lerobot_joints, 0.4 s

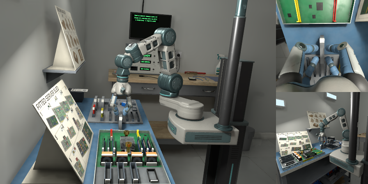R joints 55 -84 8 117 0 55 74, 443 21 90, 0 0 -100, 70 -71 0, 38, tips 0 -29 158, 28 0 157, 0 29 157, -29 0 157. Torso joints 570. Base. Camera 513 1277 486, -12 -97 -22, -99 11 7
{"j1.pos": 55.3, "j2.pos": -83.8, "j3.pos": 8.1, "j4.pos": 116.9, "j5.pos": -0.2, "j6.pos": 54.8, "j7.pos": 74.1, "grip.pos": 24, "thumb_x.pos": 0.0, "thumb_y.pos": -28.6, "thumb_z.pos": 157.5, "index_x.pos": 28.4, "index_y.pos": 0.0, "index_z.pos": 157.1, "middle_x.pos": 0.0, "middle_y.pos": 28.8, "middle_z.pos": 157.0, "ring_x.pos": -28.7, "ring_y.pos": 0.0, "ring_z.pos": 157.3, "t1.pos": 569.8, "forward.pos": 0.0, "left.pos": 0.0, "turn_left.pos": 0.0}

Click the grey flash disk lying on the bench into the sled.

{"j1.pos": 55.3, "j2.pos": -83.7, "j3.pos": 8.5, "j4.pos": 117.1, "j5.pos": 0.4, "j6.pos": 54.5, "j7.pos": 73.4, "grip.pos": 24, "thumb_x.pos": 0.0, "thumb_y.pos": -28.8, "thumb_z.pos": 157.6, "index_x.pos": 28.8, "index_y.pos": 0.0, "index_z.pos": 157.2, "middle_x.pos": 0.0, "middle_y.pos": 29.1, "middle_z.pos": 157.2, "ring_x.pos": -28.5, "ring_y.pos": 0.0, "ring_z.pos": 157.7, "t1.pos": 569.8, "forward.pos": 0.0, "left.pos": 0.0, "turn_left.pos": 0.0}
